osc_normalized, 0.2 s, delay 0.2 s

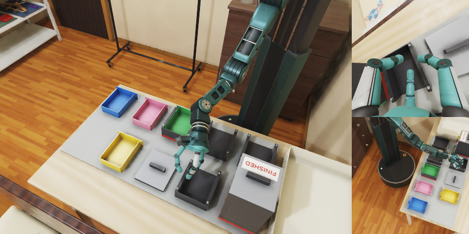R 689 342 96, 52 37 -77, -25 -79 -56, 37, tips 0 -27 152, 23 13 152, -23 13 153. Base. Camera 947 693 900, -33 -57 -76, -87 49 1

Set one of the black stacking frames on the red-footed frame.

[0.001, 0.003, -0.124, 0.000, 0.000, 0.000, 0.50, 0.000, 0.000, 0.000, 0.000, 0.000, 0.000, 0.000, 0.000, 0.000, 0.000, 0.000, 0.000]
